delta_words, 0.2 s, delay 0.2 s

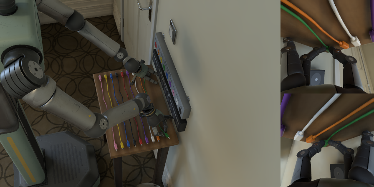R 181 1533 844, 51 82 -26, 46 -1 89, 7, tips 0 -15 144, 23 92 137, 0 10 145, -23 93 137. L 86 1531 1229, 33 82 47, -83 1 56, 6, tips 0 13 144, 23 -93 137, 0 -11 145, -23 -93 138. Base. Camera 1551, 3 82 58, 100 -4 0

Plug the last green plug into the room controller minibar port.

R down 2 tipaway 0 open 23t500489501i500509493m500513502r500509493 L down 2 tipaway 0 open 24t500512501i500491492m500488502r500493494 B500500500
